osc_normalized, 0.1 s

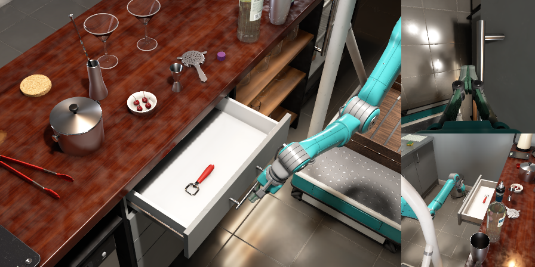R 989 -181 784, 24 -36 -90, 0 -93 37, 0. Camera 1880 251 2187, -54 -39 -75, -59 81 0

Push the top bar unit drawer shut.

[0.001, -0.136, 0.000, 0.000, 0.000, 0.000, 1.00]
